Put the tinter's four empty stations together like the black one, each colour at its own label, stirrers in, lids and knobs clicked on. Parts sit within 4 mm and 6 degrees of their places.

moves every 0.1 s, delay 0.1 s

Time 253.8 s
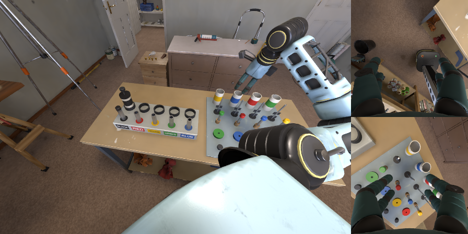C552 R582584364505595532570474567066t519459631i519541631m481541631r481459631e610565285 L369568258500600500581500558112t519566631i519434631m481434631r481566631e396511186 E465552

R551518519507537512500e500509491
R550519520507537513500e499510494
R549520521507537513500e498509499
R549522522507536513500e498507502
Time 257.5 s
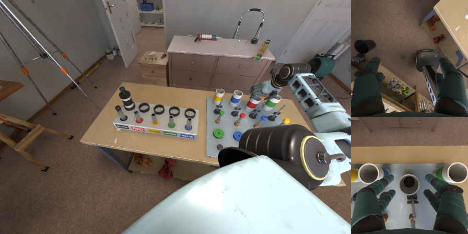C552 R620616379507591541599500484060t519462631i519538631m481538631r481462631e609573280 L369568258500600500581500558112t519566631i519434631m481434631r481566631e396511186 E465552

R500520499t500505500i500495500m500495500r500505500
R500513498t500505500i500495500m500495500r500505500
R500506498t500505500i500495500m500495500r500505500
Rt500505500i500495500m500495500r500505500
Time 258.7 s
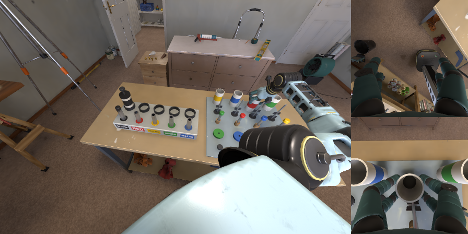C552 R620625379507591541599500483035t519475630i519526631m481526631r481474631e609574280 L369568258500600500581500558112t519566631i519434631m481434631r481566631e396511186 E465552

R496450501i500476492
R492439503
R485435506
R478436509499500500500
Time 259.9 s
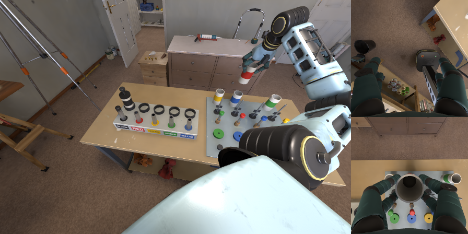C552 R591578390507591540599499484033t519476630i519526631m481526631r481474631e605559300 L369568258500600500581500558112t519566631i519434631m481434631r481566631e396511186 E465552

R432490509500500501500
R431493507
R431497505499500501500
R431499503
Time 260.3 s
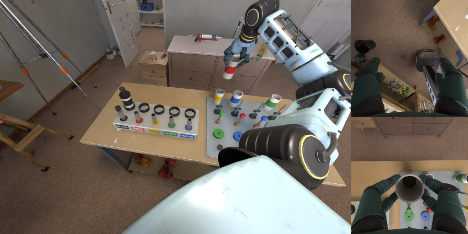C552 R568574393507592540599499483033t519476630i519526631m481526631r481474631e599552310 L369568257500600500581500558112t519566631i519434631m481434631r481566631e396511186 E465552

R431502501
R431504498
R432506496e469483524
R432508494499499501500e466482523
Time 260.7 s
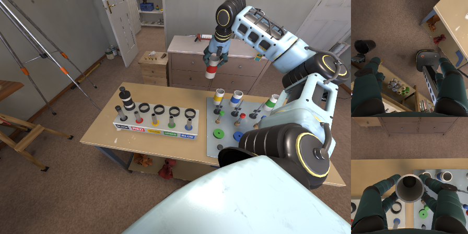C552 R544574394507592539599499483033t519476630i519526631m481526631r481474631e590546320 L369568257500600500581500558112t519566631i519434631m481434631r481566631e396511185 E465552

R433509492
R433510491
R433512488
R434513487
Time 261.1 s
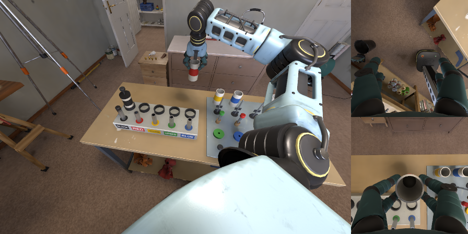C552 R521578392507592538599499483033t519476630i519526631m481526631r481474631e578541328 L369568257500600500581500558112t519566631i519434631m481434631r481566631e396511185 E465552

R435515484499500501500
R437515483e454494513
R443514483
R450512483e460513510
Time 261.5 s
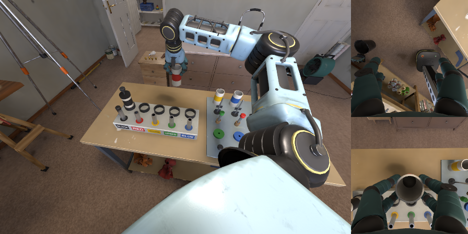C552 R498583388507593537599499483033t519476630i519526631m481526631r481474631e563539333 L370568257500600500581500558112t519566631i519434631m481434631r481566631e397511185 E465552

R456512484e461539511
R454514482e456558509 Le500499502
R450519479e447561503
R446523475e441557495
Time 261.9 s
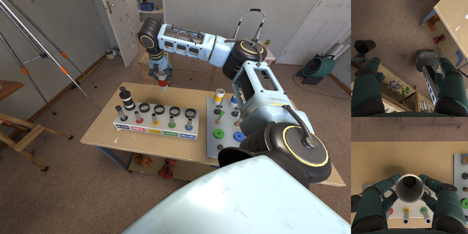C552 R480587382506593537599499484033t519476630i519526631m481526631r481474631e549548337 L370568257500600500581500558112t519566631i519434631m481434631r481566631e397511185 E465552

R445525472e440549488
R449525471500500500500t499513496i501476492m501476491r501525491e446543482
R456526472e454535480
R470524479e468526483
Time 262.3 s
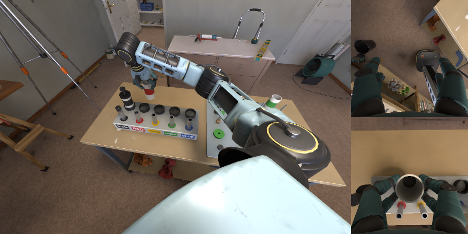C552 R462595374506593536599500484033t519476630i519526631m481526631r481474631e530566334 L370568257500600500581500558112t519566631i519434631m481434631r481566631e397511185 E465552

R483521487i501476492m501476492r501525491e482518488
R493514494i501477492m501476492r501525491
R499507498i501477492m501476492r501525491
Ri501476492m501476492r501525491
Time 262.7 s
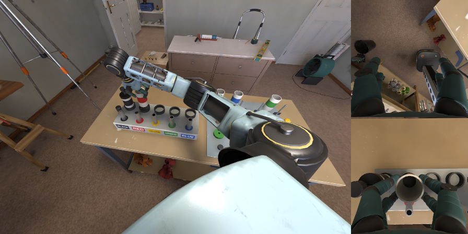C552 R453603368507593536599499484033t519476630i519525631m481526631r481474631e521573329 L370568257500600500581500558112t519566631i519434631m481434631r481566631e397511185 E465552

Ri501476492m501476491r501525491
Ri501476492m501476491r501525491
Ri501476492m501476492r501525491
Ri501476492m501476492r501525491
Ri501476492m501476491r501525491
R503499500i501476492m501476491r501525491
Ri501476492m501476491r501525491
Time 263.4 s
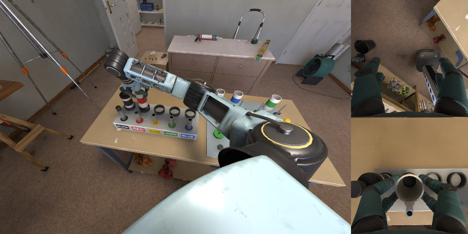C552 R453604368506593537599499484033t519476630i519525631m481526631r481474631e521574329 L370568257500600500581500558112t519566631i519434631m481434631r481566631e397511185 E465552

Rt499513497i502476492m501476491r501525491
R502500500i502476492m502476491r502525491
Ri502477492m502476492r502525491
Rt499514496i502477492m502476491r502525491
Ri502477492m502476491r502525491
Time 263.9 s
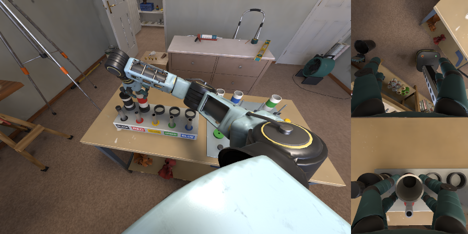C552 R453604368506593537599500484034t519475630i519525631m481526631r481474631e522574329 L370568257500600500581500558112t519566631i519434631m481434631r481566631e397511185 E465552

R501500500i502477492m502476491r502525491
R501502500499500501500i502477492m502476491r502525491
R500504500498500501500i502477492m502476491r502525491
R501506500497500501500i502477492m502476491r502525491
R501506500i502477492m502476491r502525491
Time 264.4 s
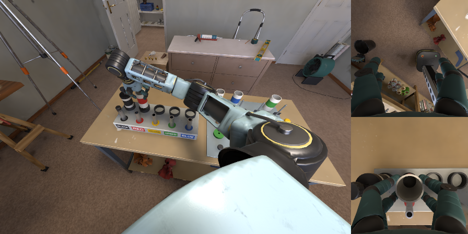C552 R453605368506593535599500484034t519476630i519525631m481526631r481474631e521574329 L370568257500600500581500558112t519566631i519434631m481434631r481566631e397511185 E465552

R501507499i502477492m502476491r502525491
R501507499i502477492m502476491r502525491
R501507499i502477492m502476491r502525491
R501506500i502477492m502476491r502525491
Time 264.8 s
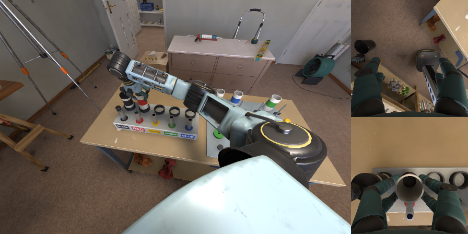C552 R453608368506594534599500484034t519476630i519525631m481526631r481474631e521575329 L370568257500600500581500558112t519566631i519434631m481434631r481566631e397511185 E465552

R501506500i502477492m502476491r502525491
R502506499i502477492m502476491r502525491
R502507499i502477491m502476491r502525490
R502507499i502477491m502476491r502525490
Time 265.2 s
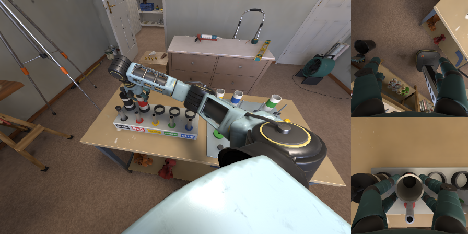C552 R453610368506594534599500484034t519476630i519525631m481526631r481474631e522576329 L370568257500600500581500558112t519566631i519434631m481434631r481566631e397511185 E465552

R501506500i502477492m502476491r502525490
R501505500i502477492m502476491r502525491
Ri502477492m502476491r502525491
Ri502477492m502476491r502525491
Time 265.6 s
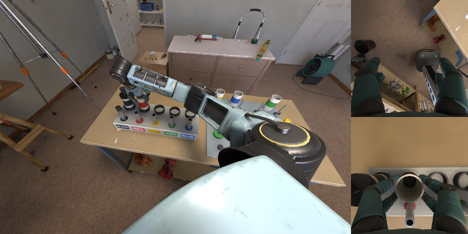C552 R453612369506594534599500484033t519476630i519525630m481526631r481474631e522577328 L370568257500600500581500558112t519566631i519434631m481434631r481566631e397511185 E465552

Ri502477492m502476491r502525491
Ri502477492m502476491r502525491
Ri502477492m502476491r502525491
Rt499511497i502481494m501480493r501520493
Rt500504499i501493498m501492498r501508498
Rt500499500i500501500m500501500r500499500
R501498499t500497500i500503500m500503500r500497500
Rt500495500i500504500m500504500r500496500
Rt500485500i500515500m500515500r500485500
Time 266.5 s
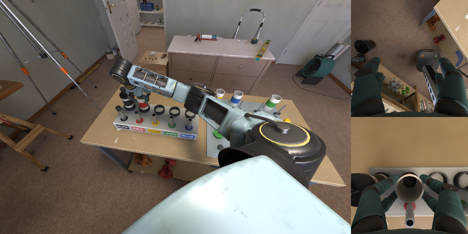C552 R453612368506594534599500484039t519473630i519528631m481529631r481471631e522577328 L370568257500600500581500558112t519566631i519434631m481434631r481566631e397511185 E465552

R502496500t500485500
R502485500t500491500i500510500m500509500r500491500
R503471500i500503500
R507456502
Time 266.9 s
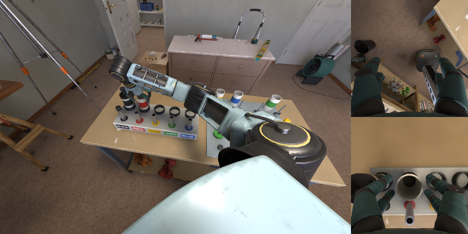C552 R453610369506594534599500484066t519459631i519541631m481541631r481459631e522577328 L370568257500600500581500558112t519566631i519434631m481434631r481566631e397511185 E465552

R515448506e503477509
R531451513e517480512
R546461519501500499500e531487513
R559475523e544495512
